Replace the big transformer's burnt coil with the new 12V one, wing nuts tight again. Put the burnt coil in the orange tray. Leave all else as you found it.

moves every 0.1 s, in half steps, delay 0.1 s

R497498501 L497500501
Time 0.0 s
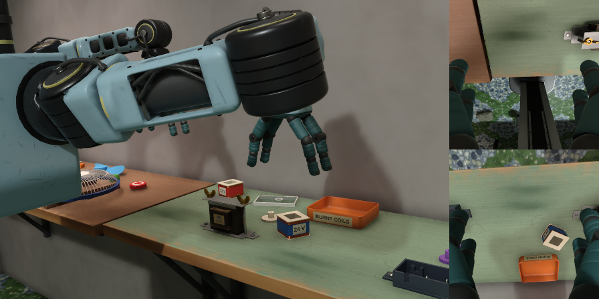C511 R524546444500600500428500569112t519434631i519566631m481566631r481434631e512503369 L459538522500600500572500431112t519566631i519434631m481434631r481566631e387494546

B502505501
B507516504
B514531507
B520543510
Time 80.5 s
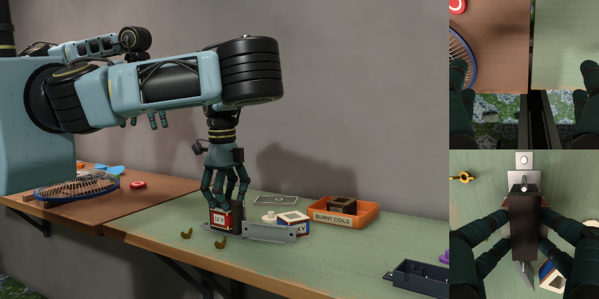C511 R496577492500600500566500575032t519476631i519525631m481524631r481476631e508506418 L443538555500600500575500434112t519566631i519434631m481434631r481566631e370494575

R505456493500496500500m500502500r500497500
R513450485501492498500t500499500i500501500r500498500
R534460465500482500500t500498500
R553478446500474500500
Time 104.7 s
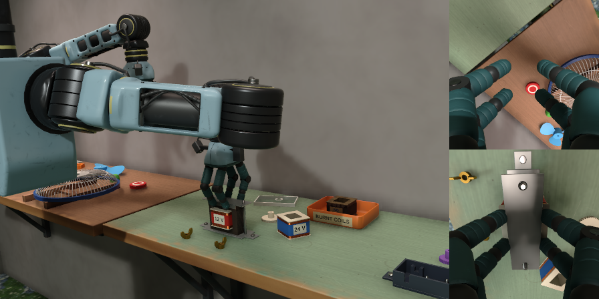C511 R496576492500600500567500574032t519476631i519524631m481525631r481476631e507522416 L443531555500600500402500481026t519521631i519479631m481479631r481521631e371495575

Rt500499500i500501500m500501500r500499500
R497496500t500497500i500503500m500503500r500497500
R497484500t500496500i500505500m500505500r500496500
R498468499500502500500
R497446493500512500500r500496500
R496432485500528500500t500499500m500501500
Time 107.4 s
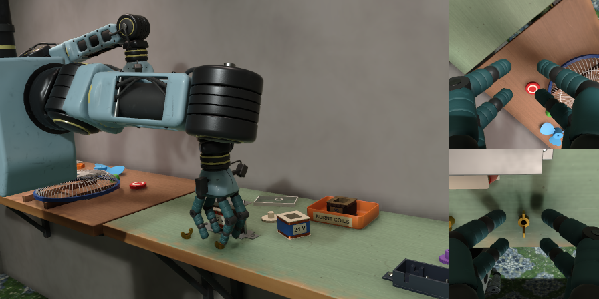C511 R492588469500600500575500434034t519475631i519525631m481525631r481475631e498516395 L443531555500600500402500481026t519521631i519479631m481479631r481521631e371495575

Rt500504500i500495500m500494500r500506500
Rt500504500i500495500m500494500r500506500
Rt500504500i500495500m500494500r500506500
Rt500504500i500495500m500494500r500506500
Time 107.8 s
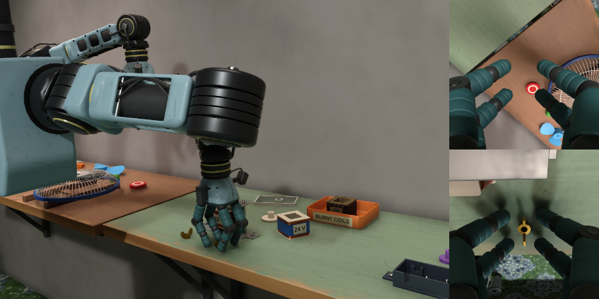C511 R492590469500600500575500434023t519479631i519519631m481518631r481482631e498517395 L443531555500600500402500481026t519521631i519479631m481479631r481521631e371495575

Rt500504500i500495500m500494500r500506500
Rt500504500i500495500m500494500r500506500
Rt500504500i500495500m500494500r500506500
Rt500504500i500495500m500494500r500506500
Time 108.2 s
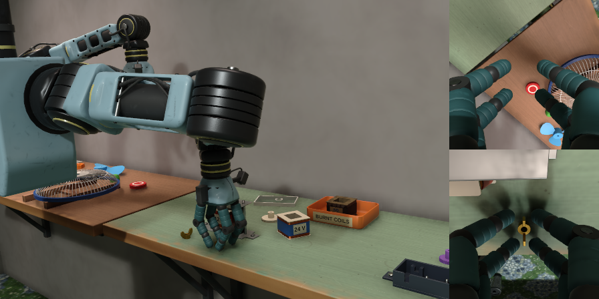C511 R492590469500600500575500434013t519484631i519514631m481512631r481489631e498517395 L443531555500600500402500481026t519521631i519479631m481479631r481521631e371495575

Rt500504500i500495500m500494500r500506500
Rt500504500i500495500m500495500r500505500
Rt500504500i500495500m500499499r500501499
Rt500504500i500495500
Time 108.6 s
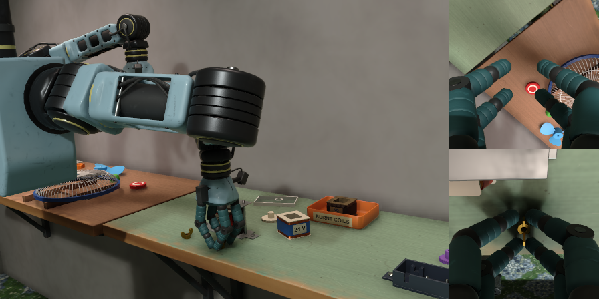C511 R492590469500600500575500434003t519489631i519508631m481508632r481492632e498517395 L443531555500600500402500481026t519521631i519479631m481479631r481521631e371495575

Rt500504500
Rt500501499i500496498m500494498r500506498
Rt500505497i500490495m500487495r500513495
Rt500508496i500485492m500483493r500517493
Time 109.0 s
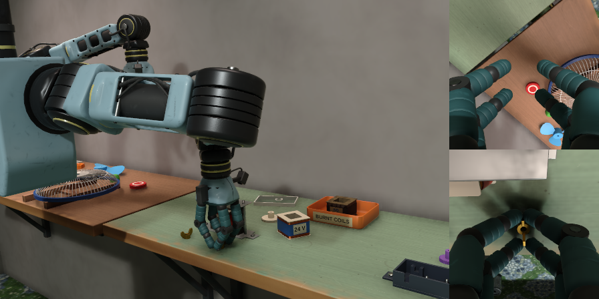C511 R492590469500600500575500434000t519490631i519506632m481508631r481492631e498517395 L443531555500600500402500481026t519521631i519479631m481479631r481521631e371495575

Ri500487493
hold
R498496499t500508496i500487493m500484492r500516492
R498484499t500509496
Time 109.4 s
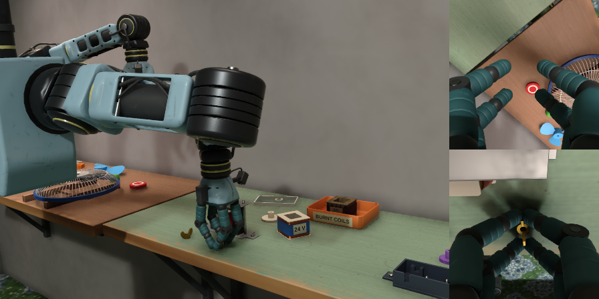C511 R492590469500600500575500434000t519491630i519505631m481507632r481494632e498517395 L443531555500600500402500481026t519521631i519479631m481479631r481521631e371495575

R497466500
R497436500i500486492m500483491
R499410502500496500500r500517491
R504394508500480500500
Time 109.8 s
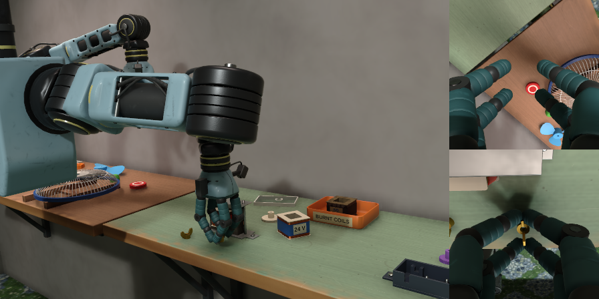C511 R492583469500600500575500434000t519491630i519505631m481507631r481494631e497514394 L443531555500600500402500481026t519521631i519479631m481479631r481521631e371495575

R511396515500460500500
R522420528500434500500
R531450536500412500500
R538476544500398500500e529514545
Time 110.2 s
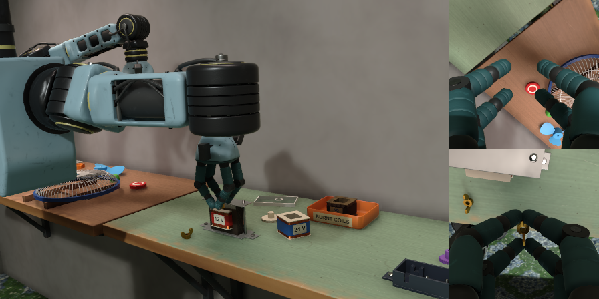C511 R495567472500600500590500455000t519491630i519505630m481507631r481494631e499514397 L442531555500600500402500481026t519521631i519479631m481479631r481521631e371495575

R538490544500394500500e525514547
R538496544500396500500e525508545
R533500540501402498500e519512545
R526510533501418498500e515512535
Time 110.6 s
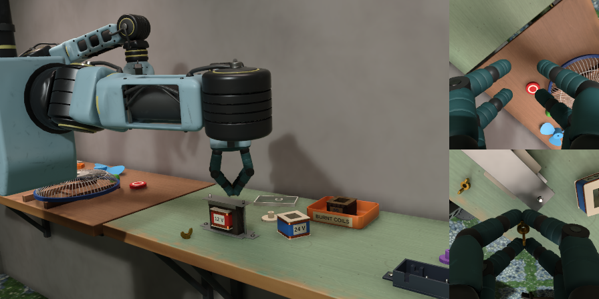C511 R501565480499600500599501516000t519491630i519505630m481507631r481494631e504516404 L443531555500600500402500481026t519521631i519479631m481479631r481521631e371495575

R518520523501440498500e510510524
R511524513501466498500
R504520505501484498500
hold
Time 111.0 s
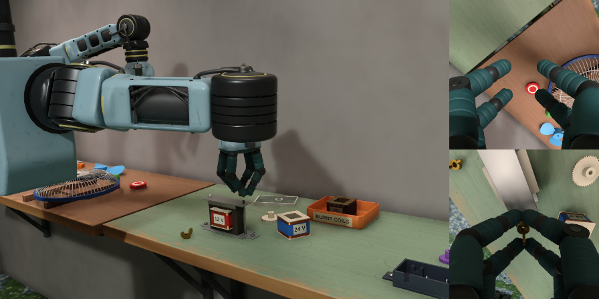C511 R505568484500600500588500548000t519491630i519505630m481507631r481494631e505517407 L443531555500600500402500481026t519521631i519479631m481479631r481521631e371495575

hold
hold
hold
R500498500
R500500500
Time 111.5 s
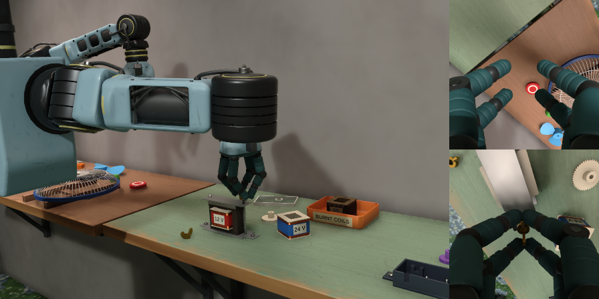C511 R505569484500600500587500549000t519491630i519505630m481507631r481494631e505518407 L443531555500600500402500481026t519521631i519479631m481479631r481521631e371495575

R500504500
R498508499
R497510500
R497510500500508500500
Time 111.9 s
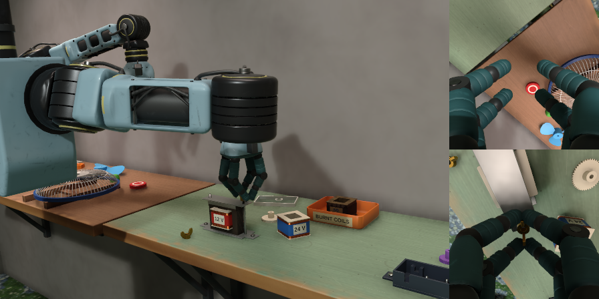C511 R505571484500600500587500549000t519491630i519505630m481507631r481494631e505518407 L443531555500600500402500481026t519521631i519479631m481479631r481521631e371495575

R497506500500544500500
R498502499500588500500
R497502498500618500500
R497500498500624500500
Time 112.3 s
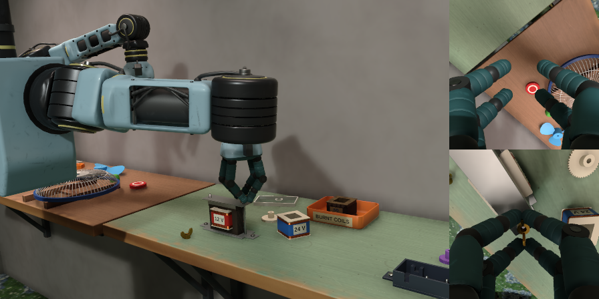C511 R505571484500600500599500511000t519491630i519505630m481506631r481494631e505518407 L442531555500600500402500481026t519521631i519479631m481479631r481521631e371495575

R497496498500590500500
R498494499
R498494499
Ri500488494m500485493r500515493
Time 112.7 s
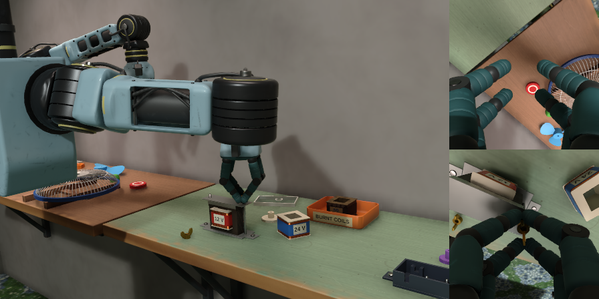C511 R505571484500600499596500472000t519491630i519505630m481506631r481494631e505519408 L443531555500600500402500481026t519521631i519479631m481479631r481521631e371495575

R498494499i500486493m500483492r500516492
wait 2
R497496500t500505498i500493497m500491496r500509496
R496498502t500501500i500501500m500501500r500501500
R496498499496502502500t500498500i500502500m500502500r500498500
R496496495490500503500t500496500i500504500m500504500r500496500
R495494487477500505500t500489500i500512499m500512499r500487499
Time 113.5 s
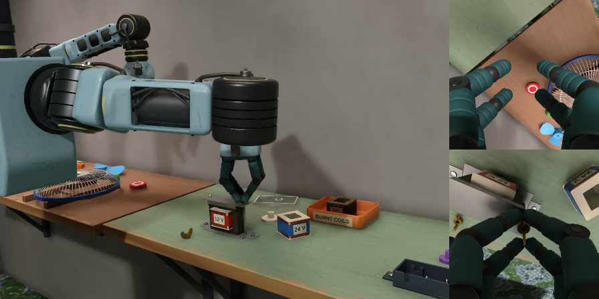C511 R505571484499600498596500472002t519489631i519507631m481509632r481492632e505519409 L443531555500600500402500481026t519521631i519479631m481479631r481521631e371495575

R491492481466500510500t500481500i500520500m500520499r500480499
R488492479454500514500t500486500m500517499
R483492483450500516500m500510500r500489500e518506572
R479492488449500513500t500499500i500505500e516496578
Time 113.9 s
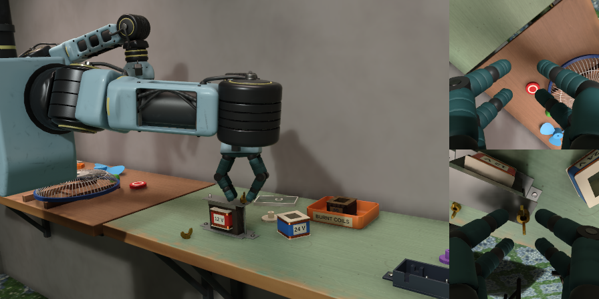C511 R504570480493597478596500472035t519473631i519524631m481525631r481475631e508521418 L443531555500600500402500481026t519521631i519479631m481479631r481521631e371495575

R473492493455500512500m500501500r500499500e514480571
R459494493468500507500e509472553
R443496494e505470531
R443498508e504470525
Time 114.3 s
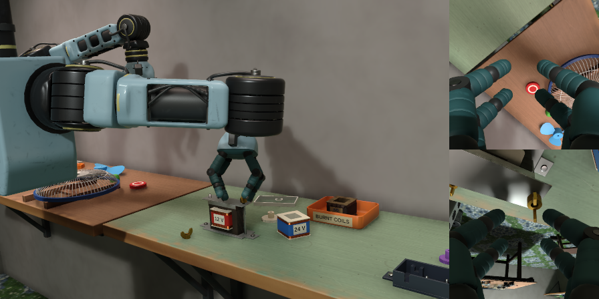C511 R499569479487588455596500472038t519473631i519527631m481527631r481473631e510517427 L443531555500600500402500481026t519521631i519479631m481479631r481521631e371495575

R454498527e503476537
R483498544e503476551
R509498553i500497499e501474554 Le500498500
R537500545i500496499e499476543
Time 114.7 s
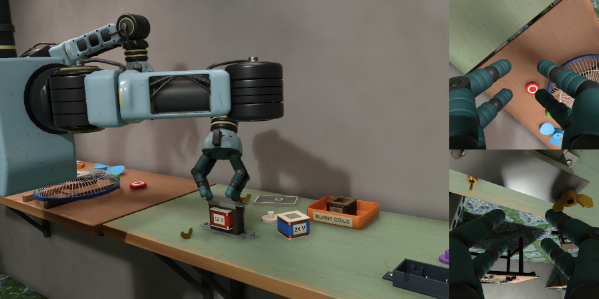C511 R493569483487588454596499472040t519473631i519529631m481527631r481473631e510512434 L443531555500600500402500481026t519521631i519479631m481479631r481521631e371495575

R551500529502500501500e499484526
R552500500i500499500e500494500
R540500474i500501501e501496478
R515500452i500503501
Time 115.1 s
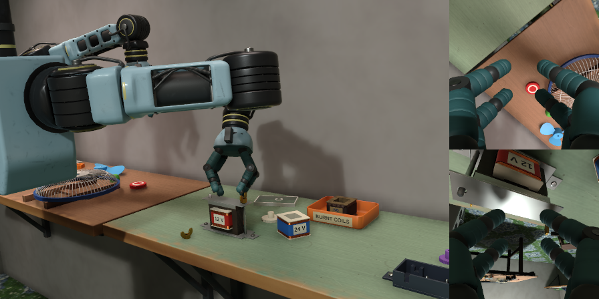C511 R500569487486588454596500472034t519473631i519523630m481527631r481473631e510510436 L442531555500600500402500481026t519521631i519479631m481479631r481521631e371495575

R489500446i500504501
R463498452i500506501
R447498467i500505501
R443498494
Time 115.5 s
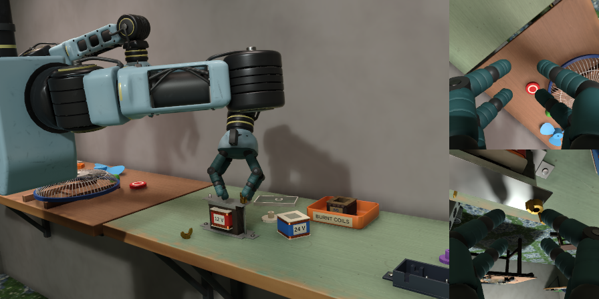C511 R499569479487588455596500472039t519473631i519528631m481527631r481473631e510510428 L443531555500600500402500481026t519521631i519479631m481479631r481521631e371495575

R452500520
R477500543i500498500
R504500554i500496500
R530500548
